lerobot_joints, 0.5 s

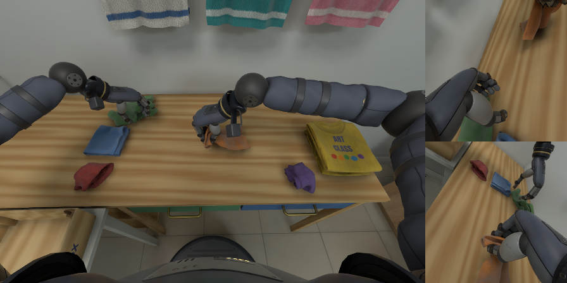R joints 82 32 -89 111 80 -53 4, 449 20 915, 0 0 -100, 25 97 0, 3, tips 16 32 125, 22 50 126, 2 50 125, -13 47 122, -28 49 109. L joints 63 61 -64 97 89 -59 -20, 556 267 902, -1 0 -100, -65 76 1, 42, tips 15 -18 125, 21 -76 125, 4 -75 125, -13 -77 122, -28 -78 109. Torso joints 655. Base. Head 0 54. Camera 123 0 1356, 58 0 -81, 0 -100 0
{"right_j1.pos": 81.9, "right_j2.pos": 32.3, "right_j3.pos": -88.6, "right_j4.pos": 111.1, "right_j5.pos": 80.0, "right_j6.pos": -53.1, "right_j7.pos": 4.1, "right_grip.pos": 3, "right_thumb_x.pos": 15.6, "right_thumb_y.pos": 32.3, "right_thumb_z.pos": 124.9, "right_index_x.pos": 22.4, "right_index_y.pos": 50.0, "right_index_z.pos": 125.6, "right_middle_x.pos": 1.5, "right_middle_y.pos": 49.8, "right_middle_z.pos": 125.5, "right_ring_x.pos": -12.9, "right_ring_y.pos": 47.3, "right_ring_z.pos": 122.0, "right_little_x.pos": -27.9, "right_little_y.pos": 48.9, "right_little_z.pos": 109.5, "left_j1.pos": 62.7, "left_j2.pos": 61.3, "left_j3.pos": -63.6, "left_j4.pos": 97.2, "left_j5.pos": 89.5, "left_j6.pos": -58.7, "left_j7.pos": -19.9, "left_grip.pos": 44, "left_thumb_x.pos": 14.7, "left_thumb_y.pos": -18.2, "left_thumb_z.pos": 124.7, "left_index_x.pos": 21.2, "left_index_y.pos": -75.6, "left_index_z.pos": 125.3, "left_middle_x.pos": 4.1, "left_middle_y.pos": -75.4, "left_middle_z.pos": 125.2, "left_ring_x.pos": -12.5, "left_ring_y.pos": -76.5, "left_ring_z.pos": 121.8, "left_little_x.pos": -27.6, "left_little_y.pos": -78.1, "left_little_z.pos": 109.4, "t1.pos": 654.8, "forward.pos": 0.0, "left.pos": 0.0, "turn_left.pos": 0.0, "pan.pos": 0.1, "tilt.pos": 54.4}

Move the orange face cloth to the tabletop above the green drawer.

{"right_j1.pos": 77.6, "right_j2.pos": 26.8, "right_j3.pos": -93.2, "right_j4.pos": 114.1, "right_j5.pos": 63.8, "right_j6.pos": -51.3, "right_j7.pos": 20.7, "right_grip.pos": 0, "right_thumb_x.pos": 19.2, "right_thumb_y.pos": 65.1, "right_thumb_z.pos": 110.1, "right_index_x.pos": 18.5, "right_index_y.pos": 31.3, "right_index_z.pos": 116.3, "right_middle_x.pos": 4.3, "right_middle_y.pos": 40.4, "right_middle_z.pos": 120.5, "right_ring_x.pos": -12.8, "right_ring_y.pos": 47.2, "right_ring_z.pos": 121.8, "right_little_x.pos": -27.5, "right_little_y.pos": 49.8, "right_little_z.pos": 109.4, "left_j1.pos": 62.8, "left_j2.pos": 61.3, "left_j3.pos": -63.5, "left_j4.pos": 97.2, "left_j5.pos": 89.6, "left_j6.pos": -58.8, "left_j7.pos": -19.9, "left_grip.pos": 44, "left_thumb_x.pos": 14.8, "left_thumb_y.pos": -18.1, "left_thumb_z.pos": 124.7, "left_index_x.pos": 21.2, "left_index_y.pos": -74.8, "left_index_z.pos": 125.4, "left_middle_x.pos": 4.1, "left_middle_y.pos": -74.7, "left_middle_z.pos": 124.8, "left_ring_x.pos": -12.6, "left_ring_y.pos": -76.5, "left_ring_z.pos": 121.4, "left_little_x.pos": -27.6, "left_little_y.pos": -78.1, "left_little_z.pos": 109.4, "t1.pos": 653.6, "forward.pos": 0.0, "left.pos": 0.0, "turn_left.pos": 0.0, "pan.pos": 0.1, "tilt.pos": 54.3}
